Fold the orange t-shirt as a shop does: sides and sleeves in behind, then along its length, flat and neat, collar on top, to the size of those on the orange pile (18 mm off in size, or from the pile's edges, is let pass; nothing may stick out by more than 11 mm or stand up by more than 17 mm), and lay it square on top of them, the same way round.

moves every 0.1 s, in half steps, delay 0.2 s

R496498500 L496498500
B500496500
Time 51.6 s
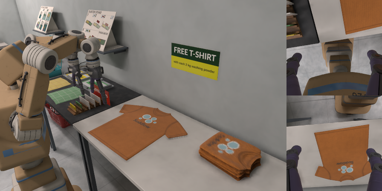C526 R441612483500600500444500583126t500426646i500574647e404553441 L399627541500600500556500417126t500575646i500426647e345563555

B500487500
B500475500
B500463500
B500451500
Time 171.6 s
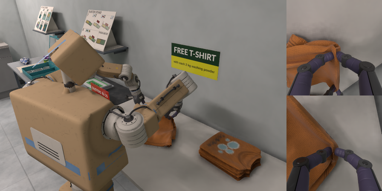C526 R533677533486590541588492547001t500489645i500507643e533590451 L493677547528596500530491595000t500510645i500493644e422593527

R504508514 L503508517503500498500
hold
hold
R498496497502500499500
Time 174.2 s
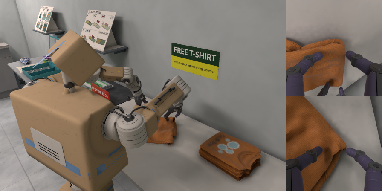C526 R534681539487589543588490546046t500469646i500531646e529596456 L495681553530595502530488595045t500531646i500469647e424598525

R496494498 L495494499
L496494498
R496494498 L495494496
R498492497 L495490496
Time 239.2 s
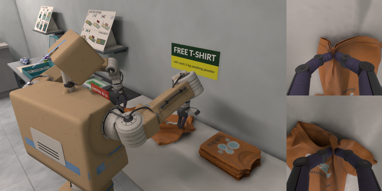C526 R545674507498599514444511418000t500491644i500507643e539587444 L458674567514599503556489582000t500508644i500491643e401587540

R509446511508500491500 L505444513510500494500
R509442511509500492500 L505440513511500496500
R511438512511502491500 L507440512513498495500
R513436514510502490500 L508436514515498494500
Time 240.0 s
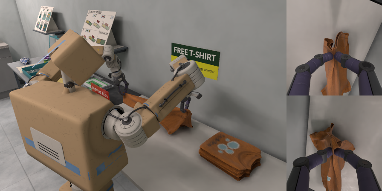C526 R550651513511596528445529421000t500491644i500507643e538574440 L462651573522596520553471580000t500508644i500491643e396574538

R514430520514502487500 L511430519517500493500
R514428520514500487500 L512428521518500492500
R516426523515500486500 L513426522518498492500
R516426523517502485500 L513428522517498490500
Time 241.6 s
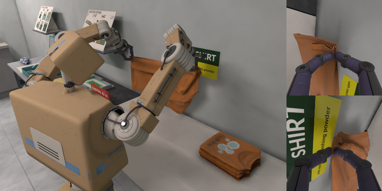C526 R564597534541569560461572443000t500490644i500506643e526558438 L475597594541569560539428557000t500508644i500492643e399558526

hold
hold
L495498496502500499500
hold
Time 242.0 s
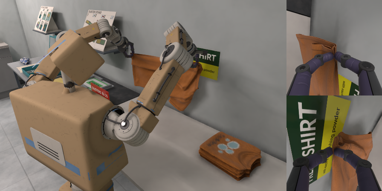C526 R566594535542566562463575445000t500490644i500506643e526558439 L477594596542566562537425555000t500508644i500492643e400558525

R497498495
hold
hold
hold
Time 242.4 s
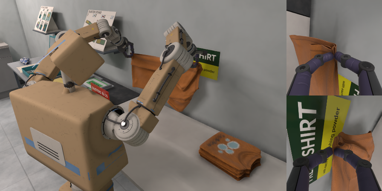C526 R565594535542566562463575445000t500490644i500506643e526558438 L476594595542566563537425554000t500508644i500492643e399558525

R496498498
hold
hold
hold
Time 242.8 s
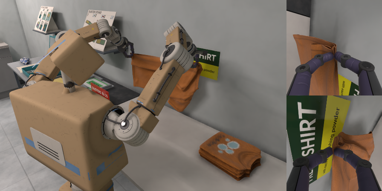C526 R565594535542566562463575445000t500490644i500506643e526558438 L476594595542566562537425554000t500508644i500492643e399558525

hold
hold
hold
hold
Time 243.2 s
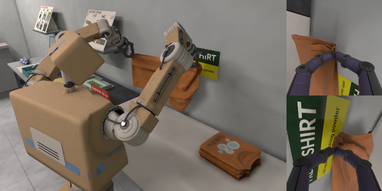C526 R565594535542566562463575445000t500490644i500506643e526558438 L476594595542566562537425554000t500508644i500492643e399558525

hold
hold
R497508495 L496508498498500501500
R497520495498500501500 L496520498
R497528495 L498528497498500501500
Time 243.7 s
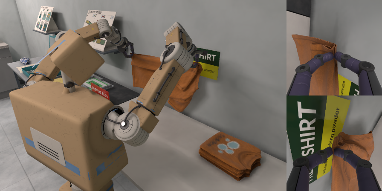C526 R565594535542566562463575445000t500490644i500506643e526558438 L476594595542566562537425554000t500508644i500492643e399558525

R497526495498500501500 L495528496498500501500e500508507
R494528494497500502500 L494528494497500502500e499508505
R493528492 L493528492
R495530491497500502500 L493530492497500502500
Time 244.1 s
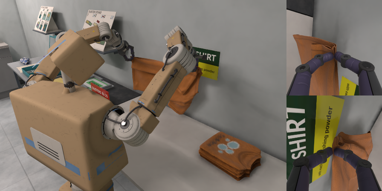C526 R565600535541567561462574444000t500490644i500506643e528560438 L476600595542567561538426556000t500508644i500492643e399559527

R495530491 L492532491497500502500
R492530491497500502500 L492532491497500502500
R491532489497500502500 L491532489497500502500
R489534485495500503500e505508501 L489532485495500503500
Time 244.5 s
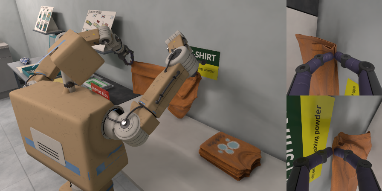C526 R564607533541569560461572443000t500490644i500506643e531561437 L475607594541569560539428557000t500508644i500492643e397560529

R489534481496500505500e506506499 L487534482495500503500
R485532479496500505500 L483534480495500503500
R483534475495500503500 L481534476495500503500
R481536472495500503500 L482534473495500503500
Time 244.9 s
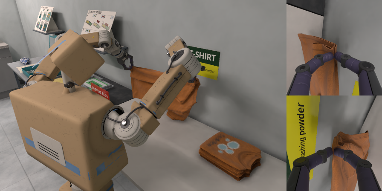C526 R562615531539572557459569440000t500490644i500506643e533563436 L474615591539572557540431560000t500508644i500491643e395562531

R479538468493500504500 L478536471493500504500
R477538465493500504500 L475538466493500504500
R474536464493500504500 L474538464494500506500
R473536462494500506500 L472538461494500506500
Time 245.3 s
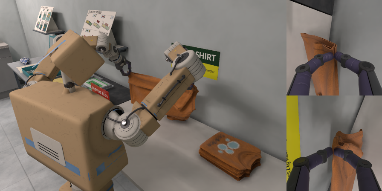C526 R559623525537575554458566438000t500490644i500506643e536564433 L470623586537575554542434562000t500508644i500491643e392563533

R471538459492500507500 L471538459491500505500
R470538457491500505500 L470540457491500505500e488504507
R470538457491500505500 L470538457491500505500e490502506
R469538455491500505500 L469538455493500504500
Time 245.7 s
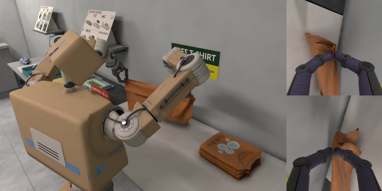C526 R553631517534579551456561435000t500490644i500506643e539566430 L464631578535579551544438565000t500508644i500491643e388564535

R468540454492500507500 L468540454491500505500
R468540454491500505500 L469540455492500507500
R469538455491500505500 L470538457492500507500
R470538457491500505500 L469538458491500505500
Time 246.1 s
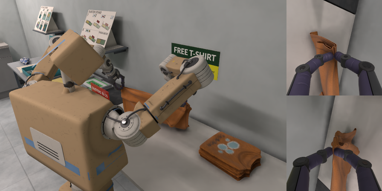C526 R547640508532583547453556432000t500491644i500506643e542567427 L458640568532582547546443568000t500508644i500491643e385565537

R472536461494500506500 L470536460491500505500
R472536461491500505500 L472538461491500505500
R475536461491500505500e503508501 L475536461494500506500t500477487
R474536464491500505500 L474536464494500506500
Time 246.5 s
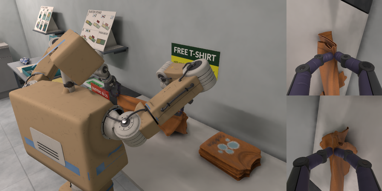C526 R541649499529586542452551429000t500491644i500506643e544570426 L452649560529586542548449571000t500508644i500491643e383567539

R473536462493500504500 L473536462491500505500e505510504
R473536462493500504500 L473536462491500505500i500532480
R475536461492500507500 L474536464491500505500
R476534463492500507500 L474534464491500505500
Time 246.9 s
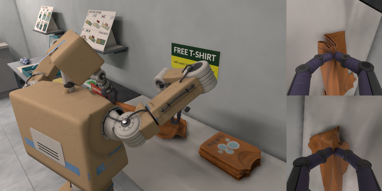C526 R536657492526589538450546426000t500491644i500506643e545571426 L447657552526589538550454574000t500507644i500491644e384570540

R474532464491500505500 L474534464491500505500
R474532464493500504500 L475532466494500506500t500477486
R475532466493500504500 L475532466494500506500
R478532466493500504500 L478532466495500503500
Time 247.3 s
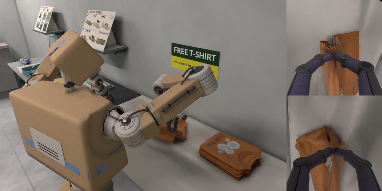C526 R531665484523592533448540424000t500491644i500506643e546574427 L442665545523592533551460576000t500507644i500491644e385572541

R477530469495500503500 L479532468495500503500
R478530471495500503500 L477530469495500503500
R479528473 L478528471495502503500
R481528472497500502500 L481528472
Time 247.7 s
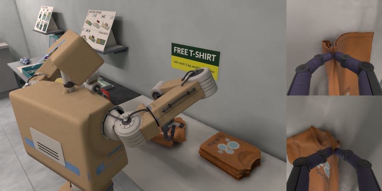C526 R526672478520593529447536423000t500491644i500506643e547578428 L438672538520593530552464577000t500507644i500491644e387576542

R482524473498500504500e500512507 L482524473497500502500
R481524472498500504500 L482524473
R482522473497500502500 L482522473497500502500e517512497
R480522474497500502500 L480522474497500502500
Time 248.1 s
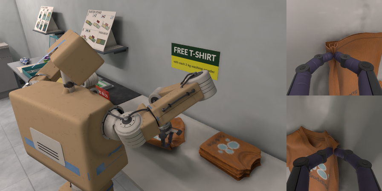C526 R523678472518594527447533422000t500491644i500506643e547581431 L434678533519594527553467578000t500507644i500491644e389580543

R480520474497500502500 L480520474497500502500
R482518473497500502500 L482518473497500502500
R483514475 L483516475
R484512477498500501500 L484514477498500501500
